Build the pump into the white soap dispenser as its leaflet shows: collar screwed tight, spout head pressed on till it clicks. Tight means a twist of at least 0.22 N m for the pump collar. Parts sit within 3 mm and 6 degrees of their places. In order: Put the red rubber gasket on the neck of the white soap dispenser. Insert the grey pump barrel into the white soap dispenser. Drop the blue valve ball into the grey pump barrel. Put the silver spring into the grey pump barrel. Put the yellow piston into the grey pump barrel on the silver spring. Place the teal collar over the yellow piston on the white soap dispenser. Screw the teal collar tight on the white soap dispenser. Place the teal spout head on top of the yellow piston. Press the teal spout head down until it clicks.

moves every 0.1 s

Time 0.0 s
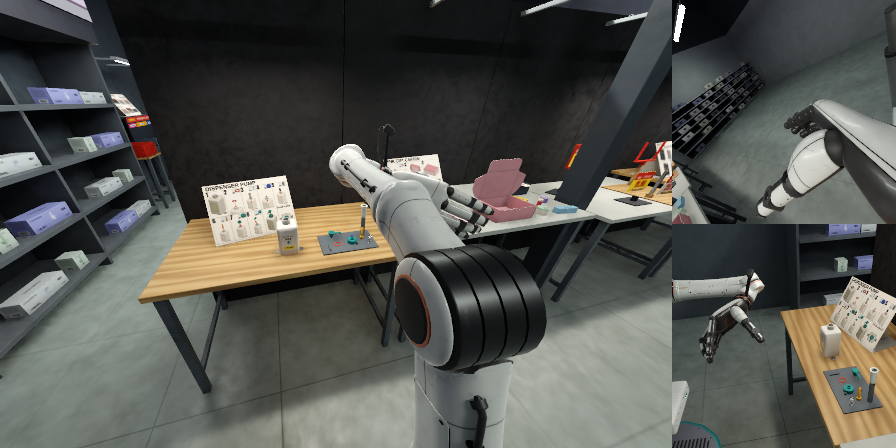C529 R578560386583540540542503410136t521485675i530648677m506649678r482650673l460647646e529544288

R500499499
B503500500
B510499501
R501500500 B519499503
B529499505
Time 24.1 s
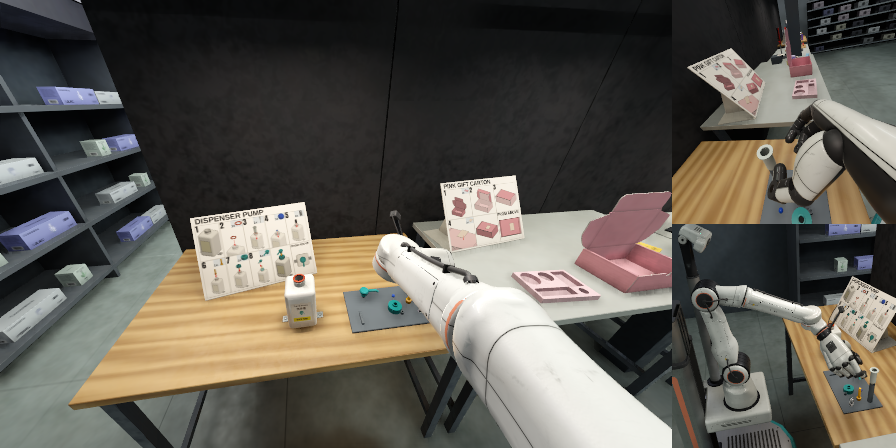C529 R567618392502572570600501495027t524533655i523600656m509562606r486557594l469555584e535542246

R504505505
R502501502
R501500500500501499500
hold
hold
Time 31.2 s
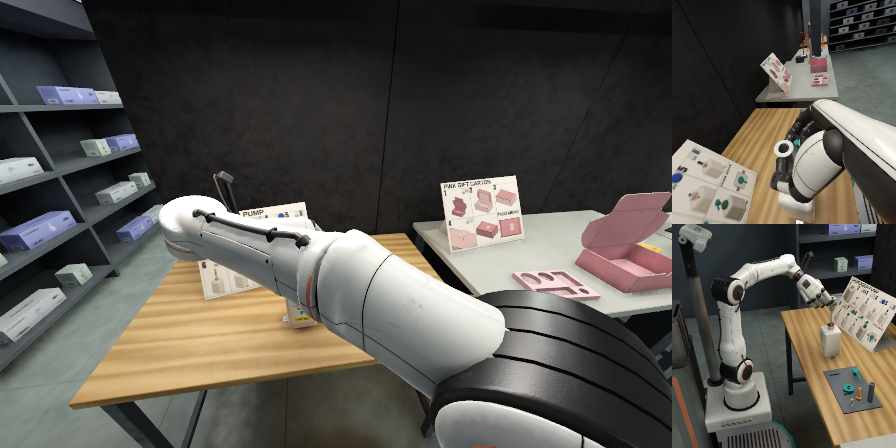C529 R473590379492570571599500511009t525545654i525586656m509564590r485560580l469560572e530541266

R501533499
R501532500
R501533500
R501533499
R501530499
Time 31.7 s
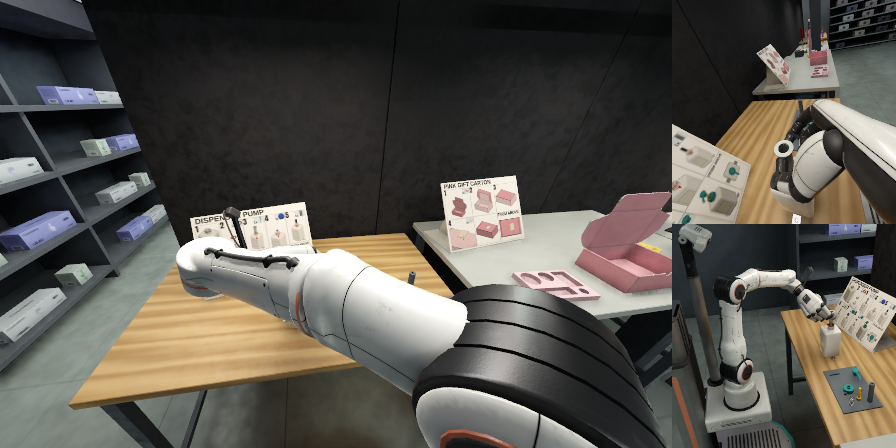C529 R474607379492570571599500511009t525545654i525586656m509564590r485560580l469560572e528541267

R501527499
R501521499
R501516500
R501512500
R501508500
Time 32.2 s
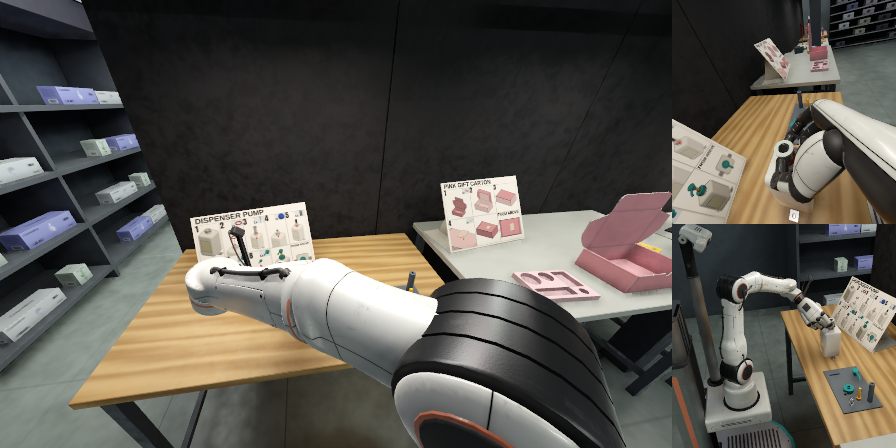C529 R474619379492570571599500511008t525545654i525586656m509564590r485560580l469560572e525541269

R501503499
R501500499
R501500500499500500500
hold
hold
Rt500504499i501496499m500500499r500501499
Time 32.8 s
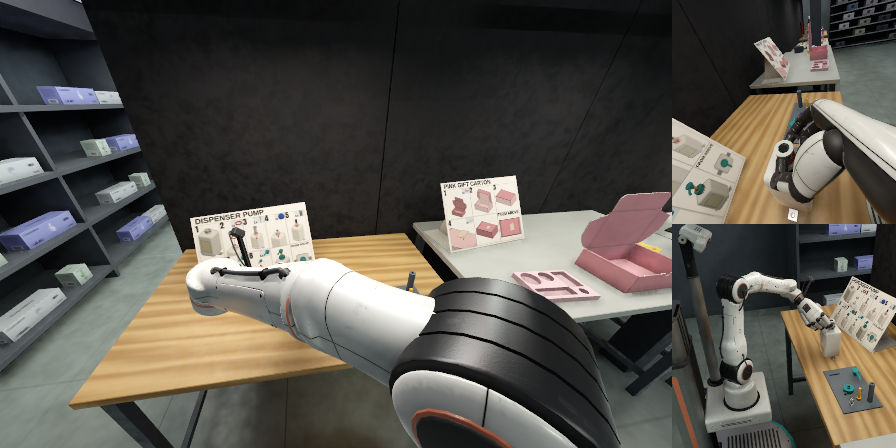C529 R473619379492571570599500511008t525545654i525586656m509564590r485560580l469560572e525541270

R501501500t500501500i500499500m500500499r500501500
R501502500t500499500i500501500m500500501r500499500
R501503500t500498500m500500501r500499500
R501505500t500498500i500502500
R501506500t499497500i499503500
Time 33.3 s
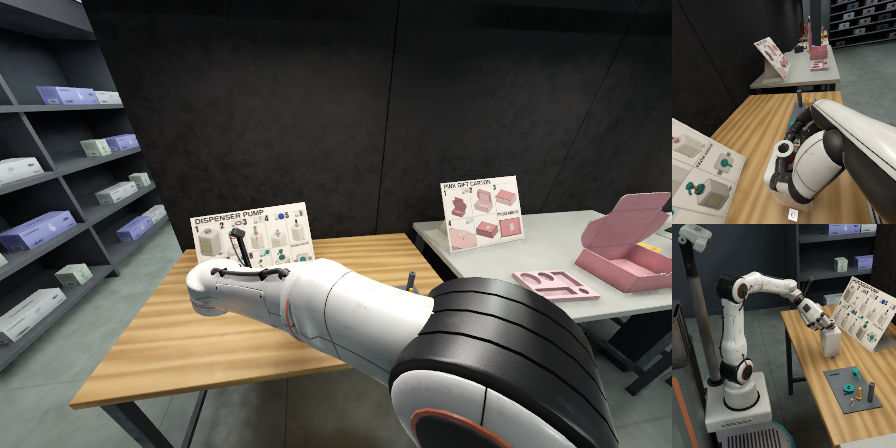C529 R473619379492571570599500511010t526544653i526587655m509564590r486560580l469560572e524541270

Rt498493501i498508501m500499502r500500502l500499502
Rt498489501i497515502m500499507r500499505
Rt497488502i497517503m500500508l501497507
Rt498489502i497517503m500500509r500498509l501499504
Rt499498501i497512503m500499507l501498507
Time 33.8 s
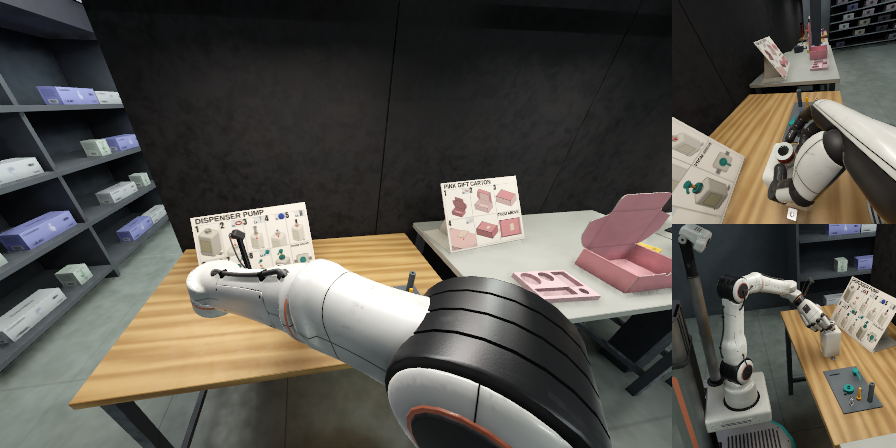C529 R473621379492571570599500511031t523531654i523603656m509563599r486558586l469557578e524541270

Rt500502500i500498500m500499506r500499506l501499506
Ri501494500r500500503l501499505
R501499499i501494500r500500502
Rt500503500i500499500
R501495500t501508500i500495500r500500501l500500501
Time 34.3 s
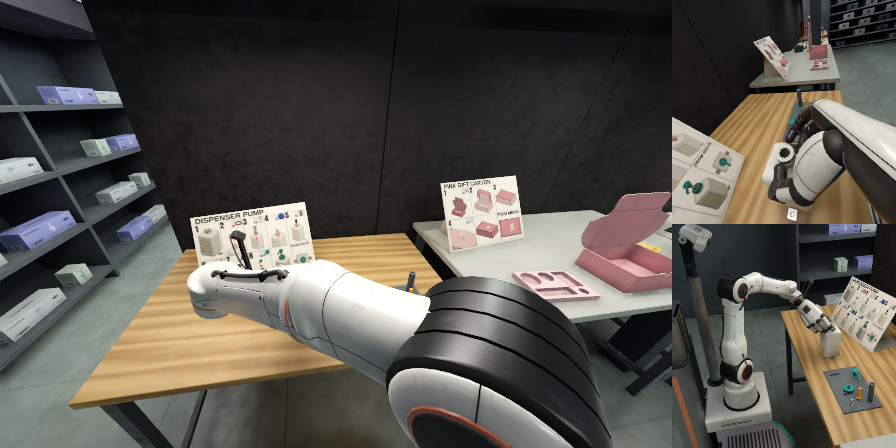C529 R474621379492571570599500511026t523534654i523600657m509562605r486557593l470556584e524541270

R501490500t501513500i501490500
R508484501498503500500i501488500
R519480504495507500500t500497500i500499500
R535486509490514500500t501500497i500502498m500500498r500501498l501500498
R551499513486521500500t502508495i500500498m500499495r500500496l501501496
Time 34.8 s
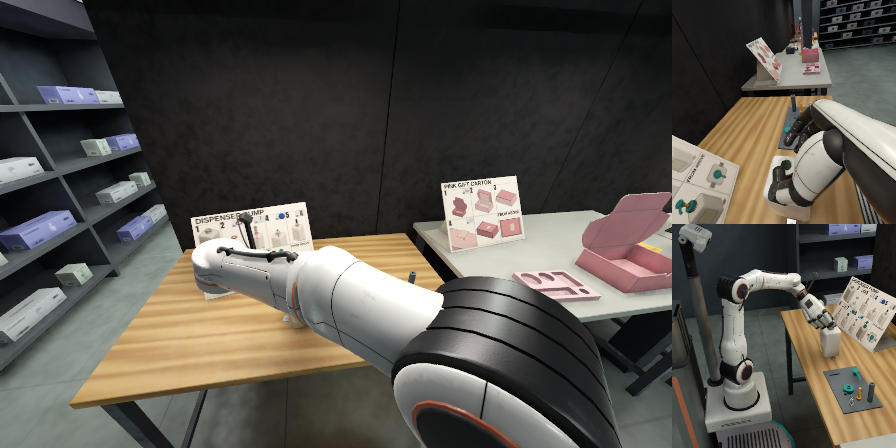C529 R481614381499576565600501501026t525530658i524593656m509562604r486557593l470556584e525541271

R562511515483524502500t499514494r500500496
R561517516482525503500t500507498i501495499m500500495r500500496l501501496
R560521516483525504500m500500495r500500496l501501497
R562525516483525506500t500499502i500498502m500501506r500500505l500499504
R562527515484524507500t500500502i500498502
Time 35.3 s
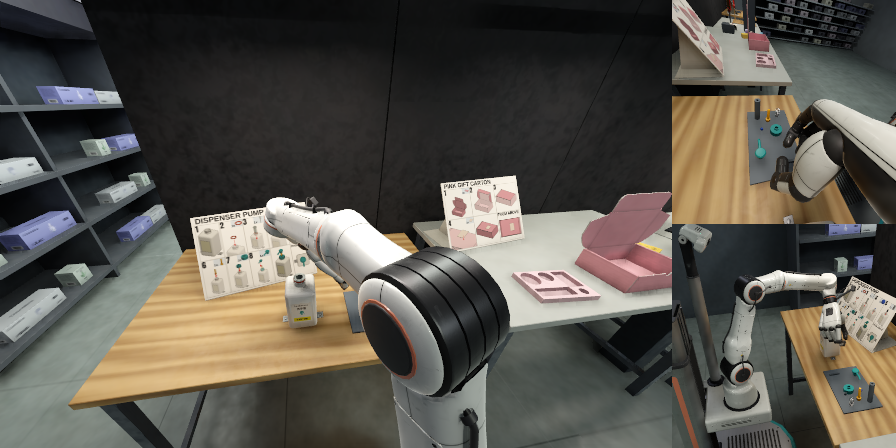C529 R514624387515593533590501456008t525545653i525588655m509561599r486557589l470556580e521545287

R561528515486524508500t500502502
R560530515487523509500t500501500i500499500
R557532514488522510500t500503499i500497499m500500498r500500498l500500499
R549531511491519509500t500500499i500499500m499500500r499500500l500500501
R540530508494515507500t500503499i500498499m500500499r500500499l500500499
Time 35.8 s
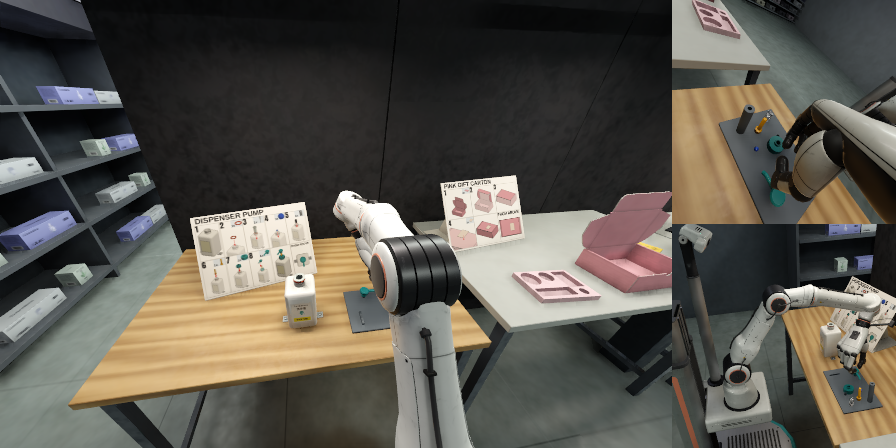C529 R543641393505600504564500423006t525547654i525585656m509562604r486557593l470556584e528556312

R526523505497509505500t500501501i500501501m500500502r500500501l500500501
R514517502499504503500
R505509500500502501500
R502504500
Rl501500500
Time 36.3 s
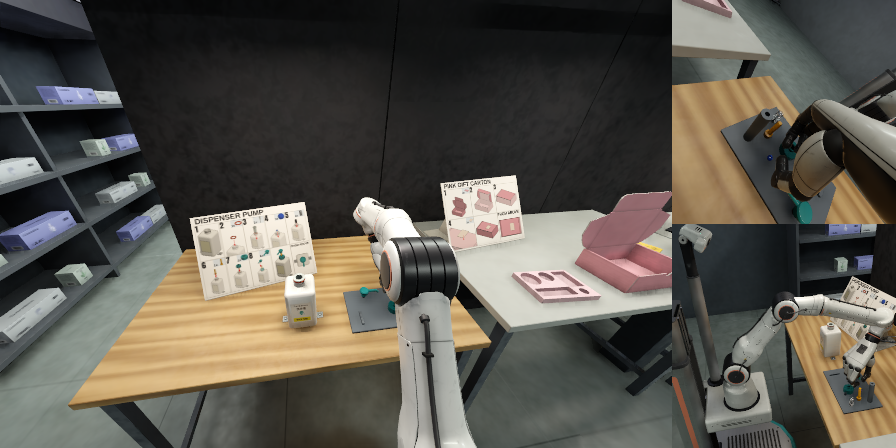C529 R550650394499600500556500417005t525548655i525586657m509562605r486557594l469556585e532561318

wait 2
R500499499
hold
R500499499
R500499498
hold
R500499499
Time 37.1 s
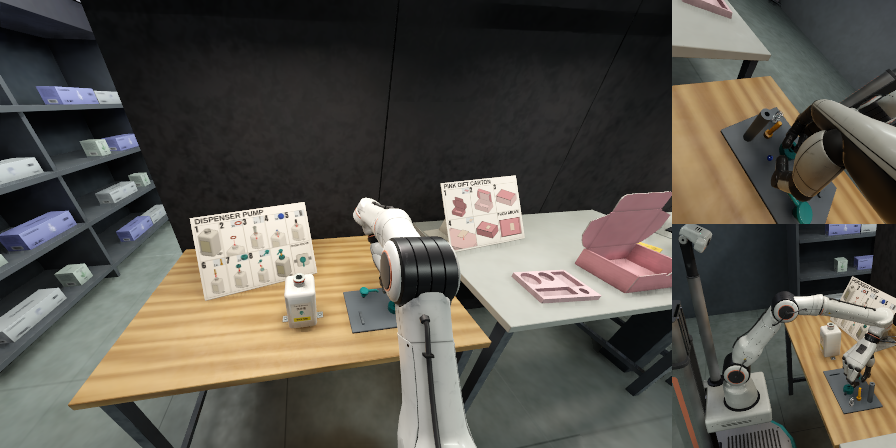C529 R550650394500600500556500417005t525548655i525586657m509562605r486557594l470556585e532560318

hold
hold
R501506501
R504516503
R504522503
R502521501
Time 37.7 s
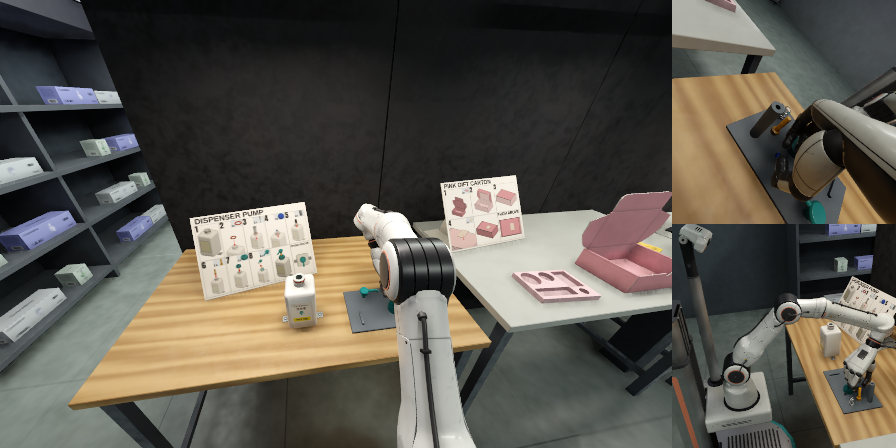C529 R551656395500600500556500417005t525548655i525586657m509562605r486557594l470556585e532562321

R500515500
R501509499
R501503499
R500501499
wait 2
Rt500503500i500497501
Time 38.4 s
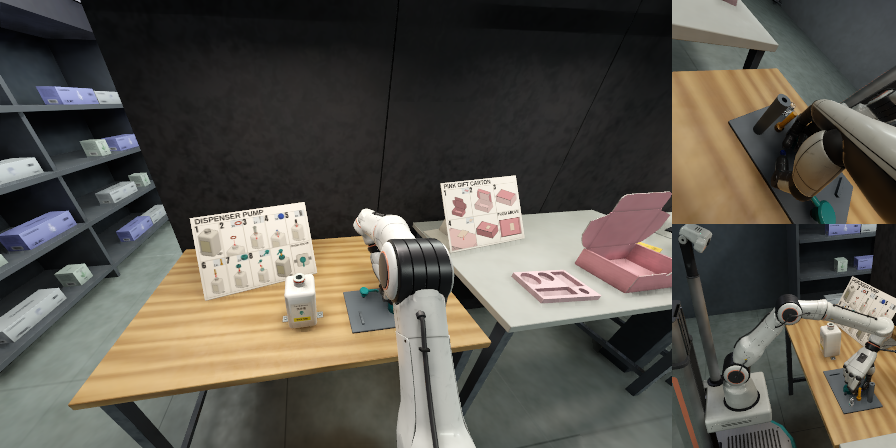C529 R551661395500600500556500417005t525548655i526586656m509562606r486557594l470556585e532563322

Rt500505500i500496501
Ri500496501
Rt499504500i500496501
Rt500499500i500499501
Rt500500498i500499499m500500499r500500499l500500499
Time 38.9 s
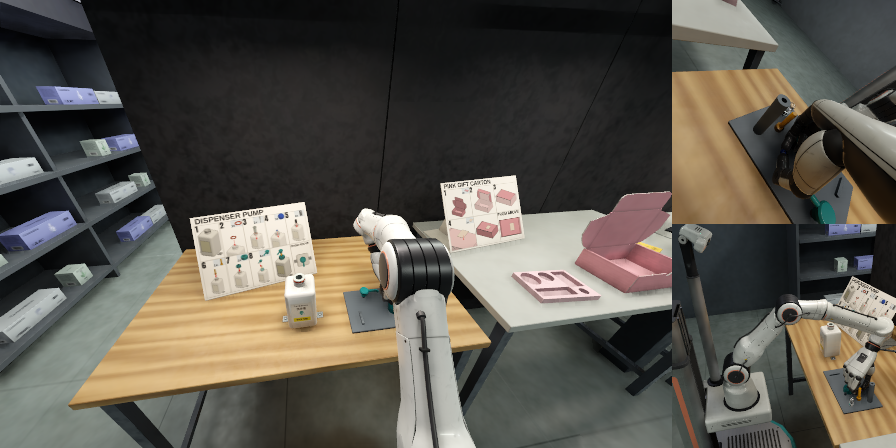C529 R551660395500600500556500417000t524552655i526581657m509562606r486557594l470556585e532563322

Rt501502498i501498499m500499495r500500496l500500496
Ri500498499l501500496
Rt500503499i500498500m500500495r500500496l501501496
Rm500500495r500500496l501501496
Rr500500496
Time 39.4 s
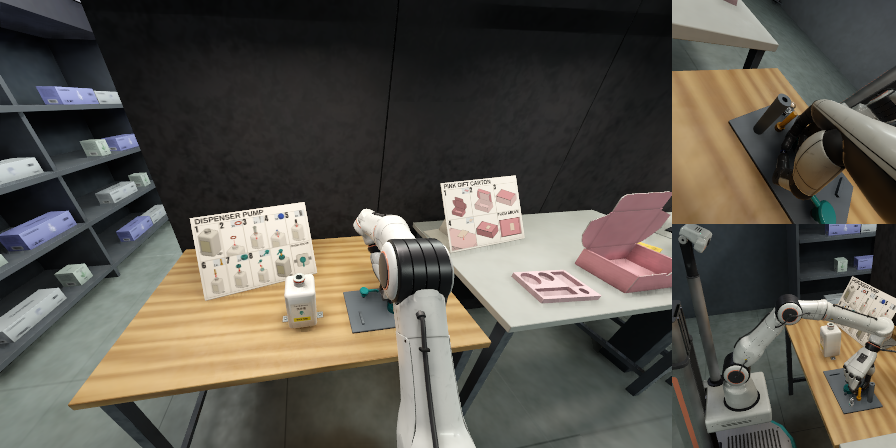C529 R551661395500600500556500417000t524552654i526580656m509561597r486557587l470557578e532563322

Rm500500496r500501496l500501497
Rt501503499m500500496r500501496l500501497
Rm500501497
Rm500501498r499502498l500501498
Ri500498499m500502498
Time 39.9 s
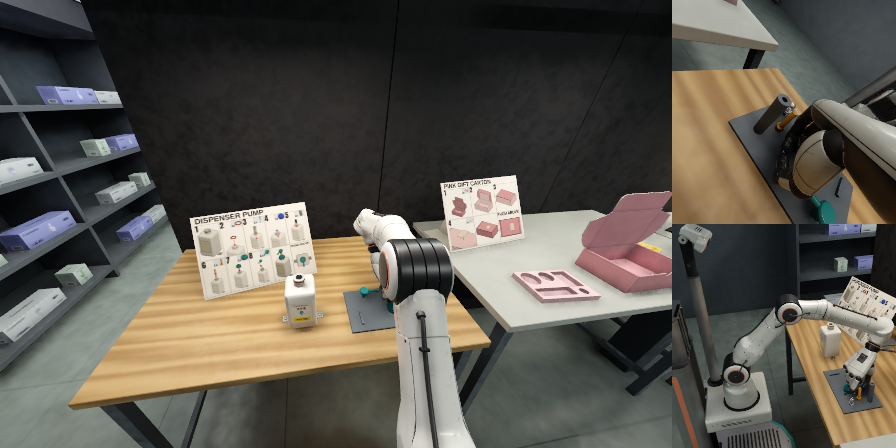C529 R551661395500600500556500417000t525552654i526580656m509562593r486559582l469558574e532563322

hold
R500499499
R500495499
R500490499
R500485499
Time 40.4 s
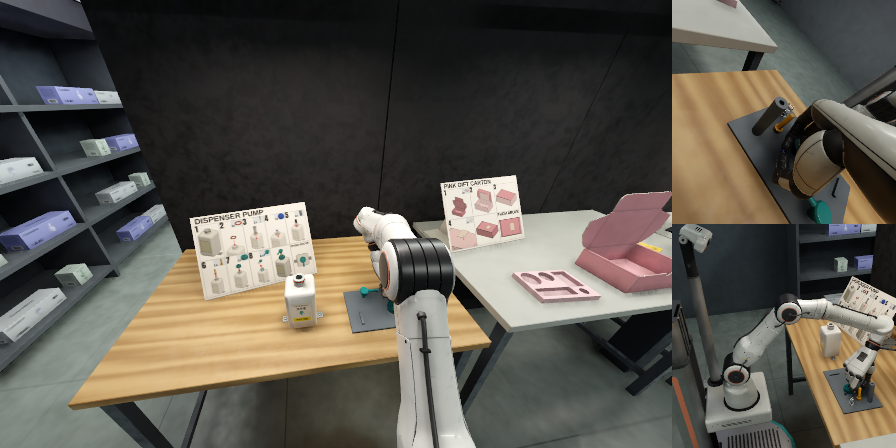C529 R551658395500600500556500417000t525552654i526580656m509564591r486559582l469559574e532563321

R501481499
R501476500
R500475500
R500484499
hold
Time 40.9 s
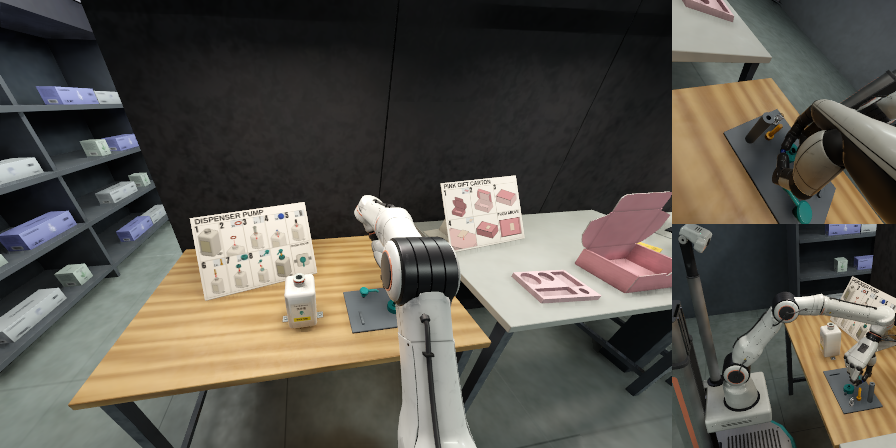C529 R551648395500600500556501417000t525552654i526580656m509564591r486559582l469559574e532561319

hold
hold
R491491496500495500500
R480482494500490500500
R469475491500485499500
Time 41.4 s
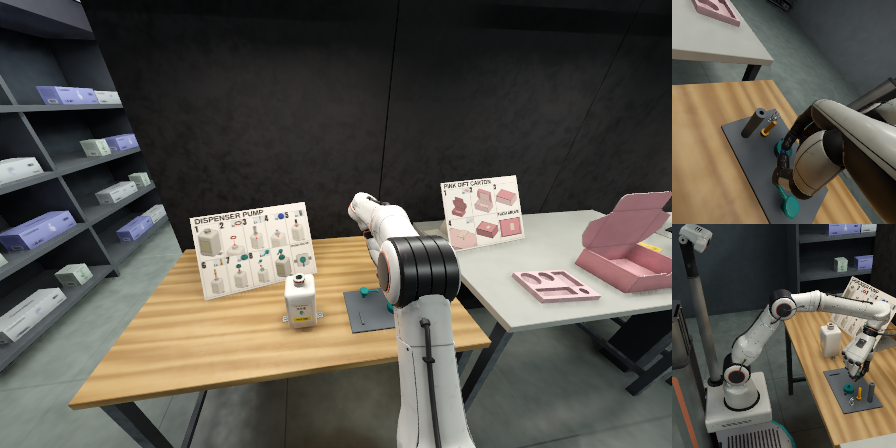C529 R546643394500600500564500423000t525552654i526580656m509564591r486559582l469559574e530559316

R465475489500483499500
R463475489500482500500
R463476489500482500500
R463476489499482500500
R463476489499482500500
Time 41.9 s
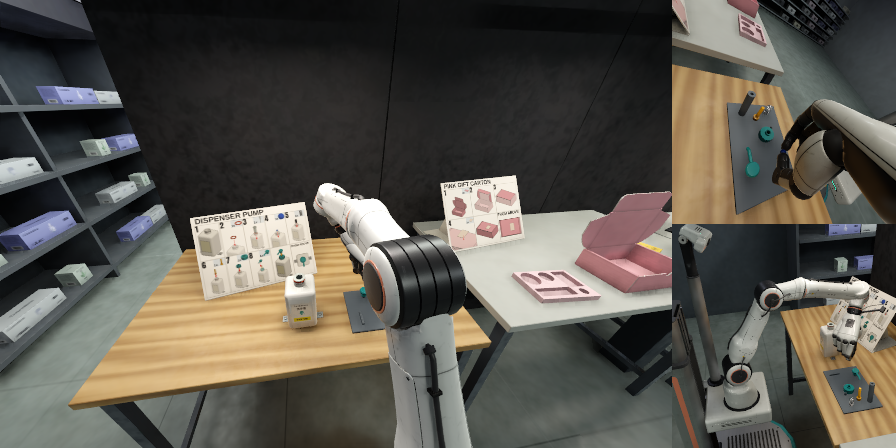C529 R528631389500600500585500447000t525552654i526580656m509564591r486559582l469559574e523551303

R463478489500482500500
R463479489500482501500
R463479488500482501500
R464479488500482500500
R464479489500482500500
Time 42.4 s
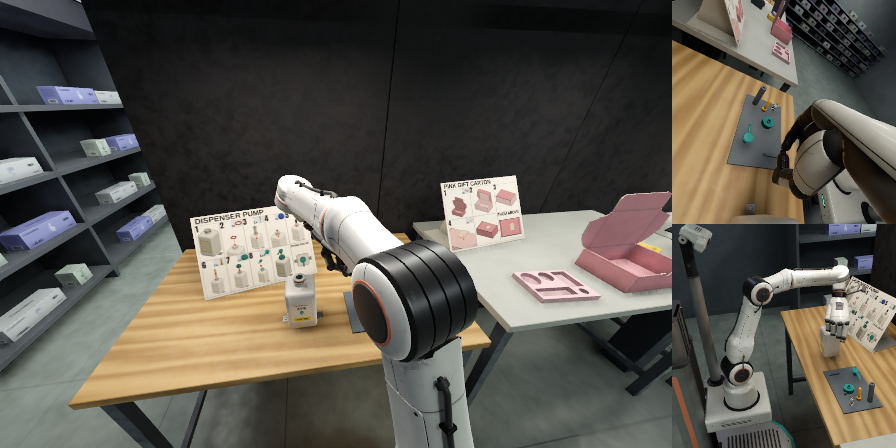C529 R505619383501600500598499482000t525552654i526580656m509564591r486559582l469559574e519547293

R463480489500482501500
R464482489500482501500
R464483489500482501500
R464484489500482501500
R465486489500482501500
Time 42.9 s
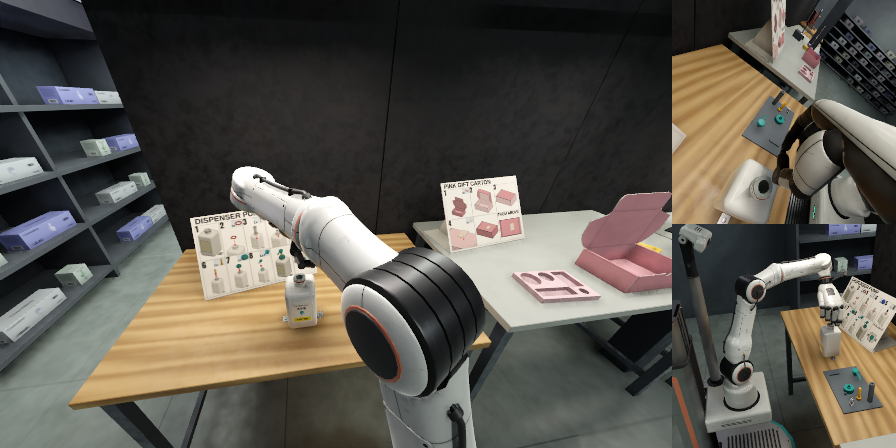C529 R487611378501600500599499513000t525552654i526580656m509564591r486559582l469559574e517545286

R469490490500484501500
R474495492500487501500
R483501495500491501500
R491505497500495501500
R497504499
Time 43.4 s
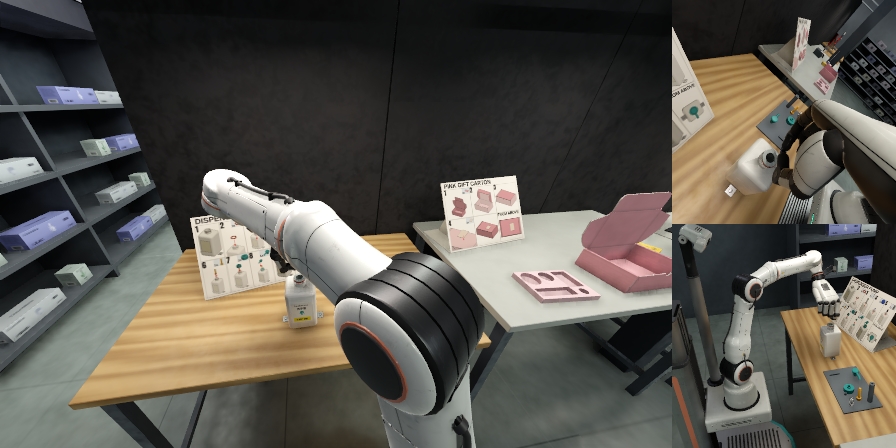C529 R474610374501600500594500534000t525552654i526580656m509564591r486559582l469559574e516545283

R500502499
hold
hold
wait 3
R502499500
hold
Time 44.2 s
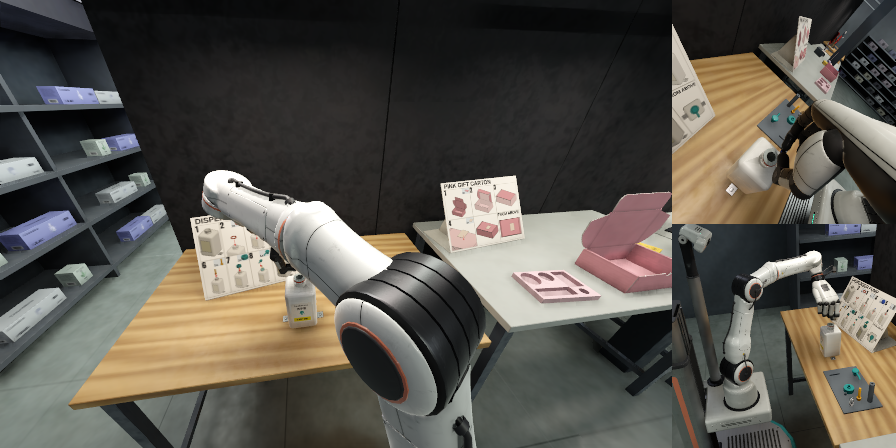C529 R474610374500600500594500534000t525552654i526580656m509564591r486559582l469559574e516545282

hold
hold
R501507502
R501515504
R501518503
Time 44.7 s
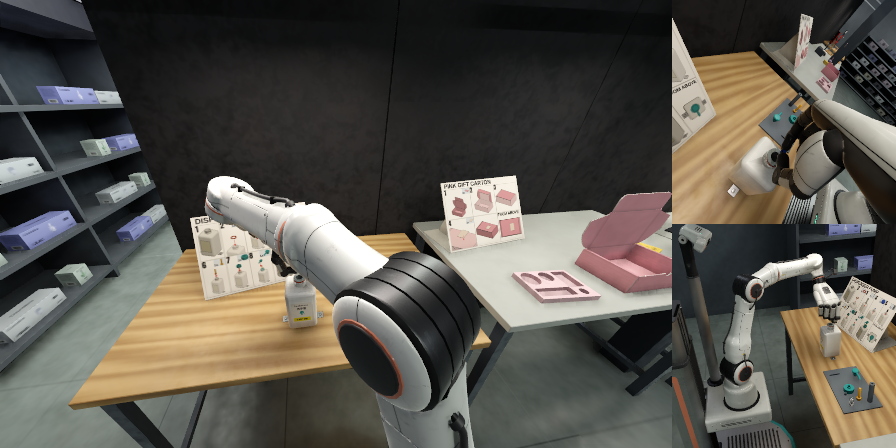C529 R474613375500600499594500534000t525552654i526580656m509564591r486559582l469559574e515545283

R501514501
R501508500
R501504500
hold
R501500499
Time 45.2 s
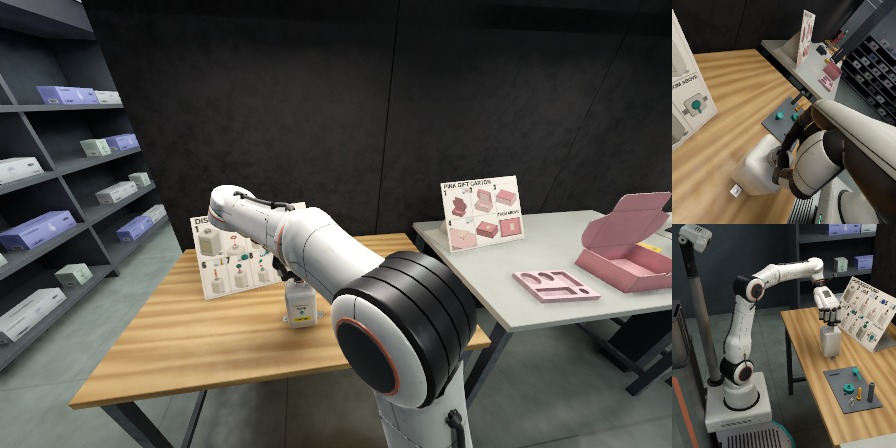C529 R474618376500600500594500534000t525552654i526580656m509564591r486559582l469559574e515545284

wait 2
Rt500502499r500501499
Rt500501500i500499500
Rt500499500i500501500r500499500
Rt500498500r500499500
Rt500498500i500502500
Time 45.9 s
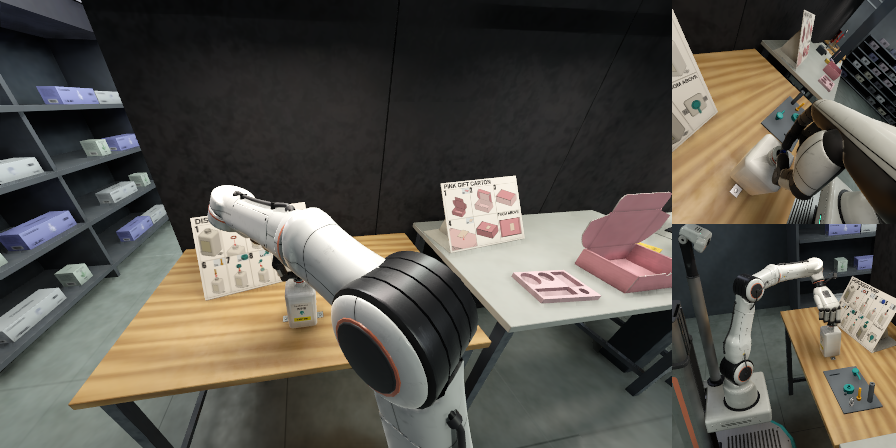C529 R474618376500600500594500534000t525551654i526581656m509564591r486559582l469559574e515545284

Rt500498500i500502500
Rm500499502r500500502l500499502
Ri500502500m500499507r500500505l501497504
R501498499t500499500m500499510r500499505l501496505
R501494499m499500508l501497504
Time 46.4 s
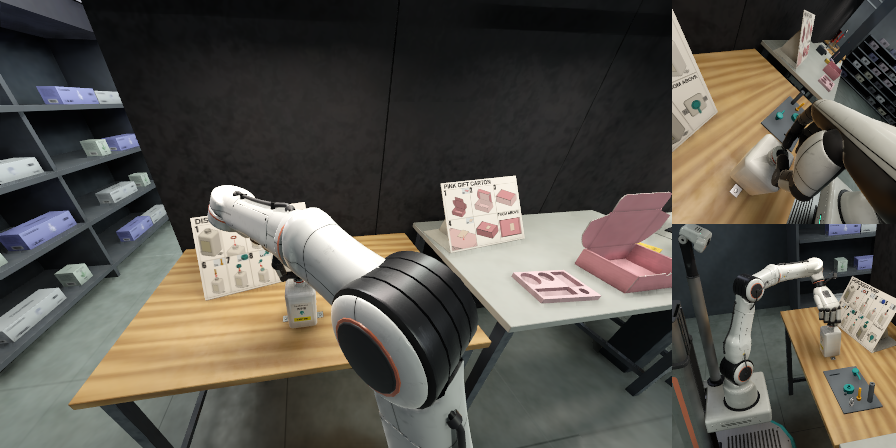C529 R474618376500600500594500534003t525549654i526584656m509562598r486558586l470555578e515545284

R501489500m500499505r500500503l500500502
R501486500500499500500m500500503r500500503l501500503
R501485499m500500503r500500503
R501487499r500500503l501500503
R501491499r500500503
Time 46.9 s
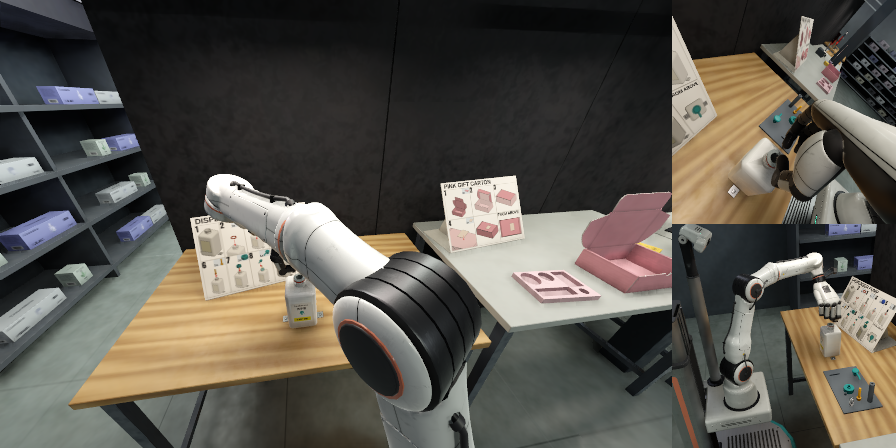C529 R474612376500600500594500535004t525548654i526585656m509562605r486558591l470554582e515545283

hold
R502498500r500499502l500501501
hold
hold
Ri499501501
Rt500495506i498505506
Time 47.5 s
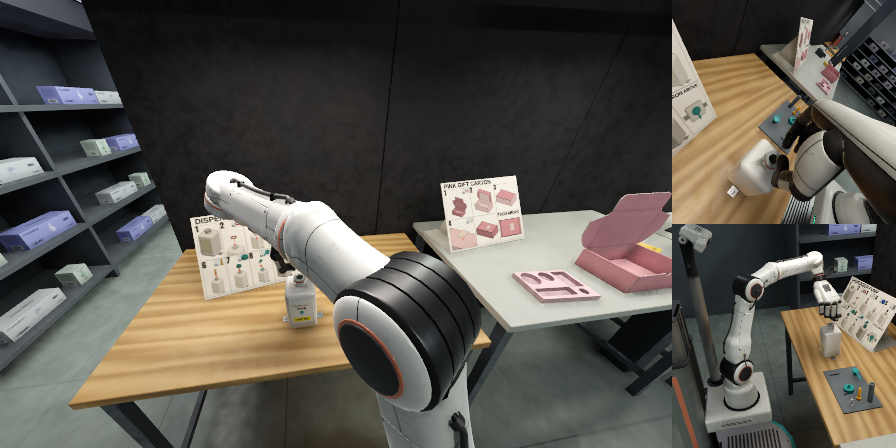C529 R474611376500600500594500535004t525548654i526585656m509562605r486557594l470555584e515545283

Rt500479518i496526520
Rt499459522i495548520
Rt500449513i497547510
Rt499462502i501528500
Rt498480498i502514497
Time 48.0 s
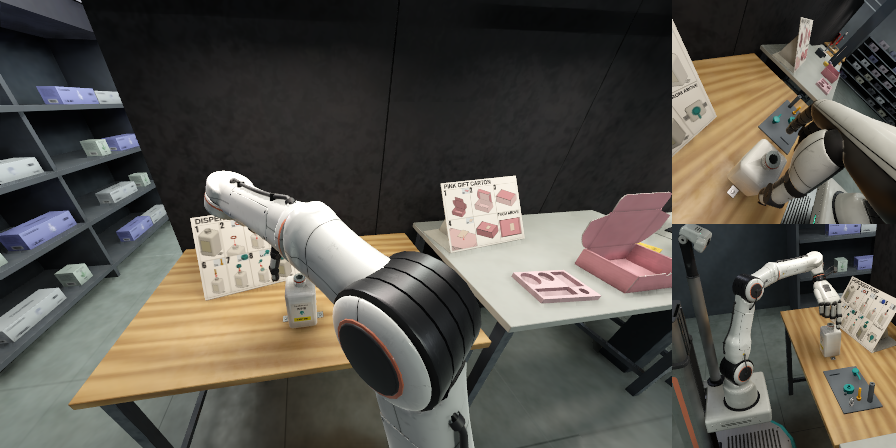C529 R474611376500600500594500535081t524498678i520639678m509562605r486557594l470555584e515545283

Rt497491498
Ri500504499
hold
hold
R512493499t500511502i500487502
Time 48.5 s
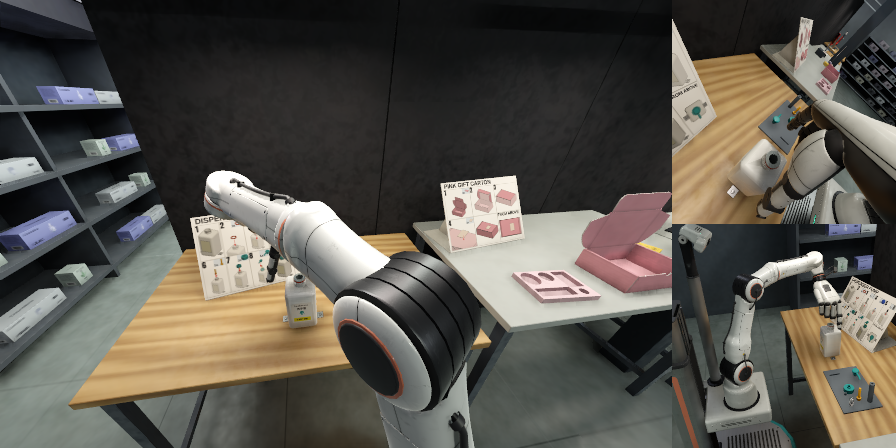C529 R474611376500600500594500535100t521484675i522649676m509562605r486557594l470555584e515545283

R525489500t500516502i500481502
R539491501t500515501i500485501
R548498501t500510500i500488500
R552504500t500510500i500488500
R553506500t500511500i500488500
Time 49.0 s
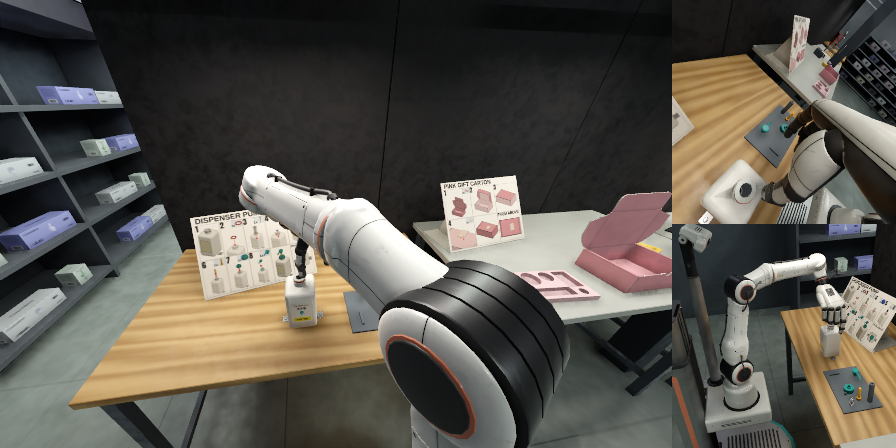C529 R495609376499600499594501535066t521505677i522623678m509562605r486557594l470555584e525542275

R552508501501499499500t500510500i500488500
R551509501t500509500i500488500
R551511500t500509500i500488500
R551512500t500509500i500488500
R550513501t500510500i500488500
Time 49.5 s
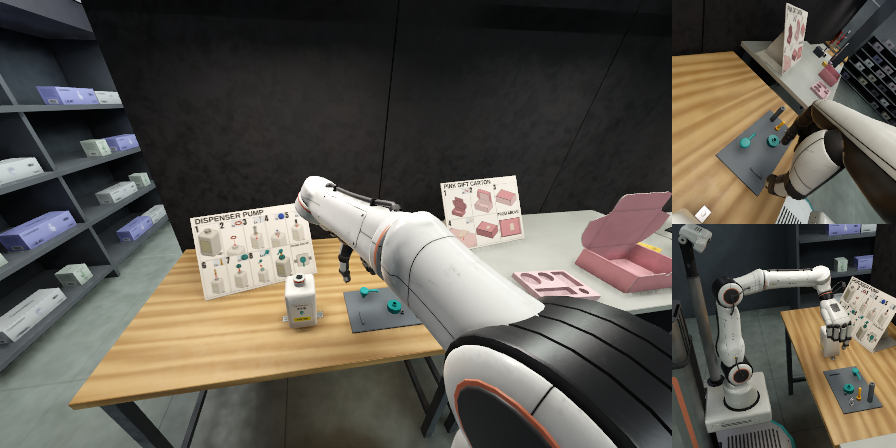C529 R522615377499600500593501536040t521521677i522603678m509562605r486557594l470555584e534541265

R550513501500500498500t500510500i500494500
R550514501t500511500i500494500
R550516501t500512500
R550517501501500499500t500502499i500495499r500500499
R549518501501499499500t500505498i500492498m500500496r500500496l500501497
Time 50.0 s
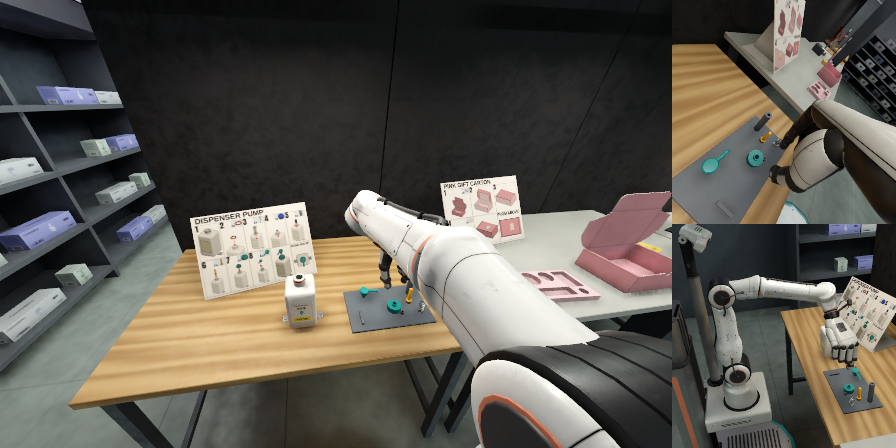C529 R549623378499600499593502537020t521536677i522593678m509562605r486557594l470555584e535541260

R548519501t500500499i499500500m500500501r499500500l500500501
R545521501t500504500i500499500m500500501r499500500l501500500
R539521501t500505500i500497500m500500496r500501497l501501497
R531520500501500498500i500496499m500500495r500500496l501501496
R519516500t500499501i499503501m500500502r500500502l500499502
